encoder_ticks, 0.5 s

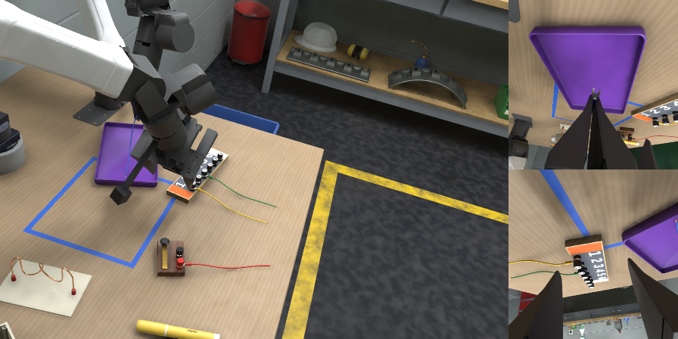R joints 48 24 93 36 70 -33, 339 60 60, 5 56 -83, -100 7 -1, 75. L joints 22 -35 142 58 64 -52, 193 199 69, 7 -50 -86, 98 19 -4, 3. Camera 615 -600 654, -15 78 -60, 93 32 18
2593,2318,3102,2452,2848,1669,75,2300,1645,3660,2703,2776,1451,3

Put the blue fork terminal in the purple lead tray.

2564,2184,3186,2512,2835,1642,75,2241,1622,3776,2627,2767,1388,0
